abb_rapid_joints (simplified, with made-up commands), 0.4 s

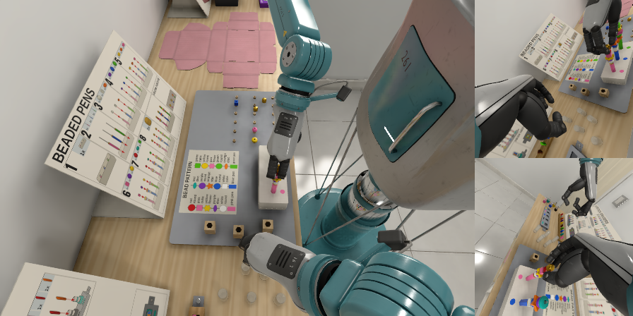R joints 88 13 -100 110 56 -52 40, 360 96 173, 0 -1 -100, 37 93 -1, 18, tips 15 30 124, 24 64 126, 7 63 125. L joints 83 88 -90 130 73 -45 16, 393 311 212, 0 -1 -100, -86 51 0, 13, tips 17 -27 106, 17 -66 107, 6 -44 74. Torso joints 359. Base. Camera 438 398 660, 2 -55 -84, -100 -3 -1
T_ROB_R: MoveAbsJ [87.6,12.6,-100.0,110.0,56.3,-51.9,39.9], v10, fine, tool0;
T_ROB_R: g_MoveTo 18.1;
T_ROB_R: Set_thumb [14.8,30.3,124.5];
T_ROB_R: Set_index [24.2,63.6,125.7];
T_ROB_R: Set_middle [6.7,63.3,125.5];
T_ROB_L: MoveAbsJ [83.4,88.5,-89.6,130.0,72.9,-45.5,16.3], v10, fine, tool0;
T_ROB_L: g_MoveTo 12.5;
T_ROB_L: Set_thumb [17.1,-27.4,105.8];
T_ROB_L: Set_index [17.4,-66.3,107.4];
T_ROB_L: Set_middle [6.3,-43.6,74.0];
Set_torso [359.0];
Set_base [0.0,0.0,0.0];

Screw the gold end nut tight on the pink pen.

T_ROB_R: MoveAbsJ [88.7,11.3,-99.2,96.0,96.6,-45.8,-23.6], v150, fine, tool0;
T_ROB_R: g_MoveTo 18.5;
T_ROB_R: Set_thumb [14.8,30.7,124.5];
T_ROB_R: Set_index [24.2,63.5,125.7];
T_ROB_R: Set_middle [6.7,62.6,125.4];
T_ROB_L: MoveAbsJ [83.5,88.4,-89.6,130.0,73.0,-45.6,16.3], v10, fine, tool0;
T_ROB_L: g_MoveTo 13.1;
T_ROB_L: Set_thumb [16.8,-27.5,105.7];
T_ROB_L: Set_index [17.4,-66.2,107.3];
T_ROB_L: Set_middle [6.3,-43.8,73.5];
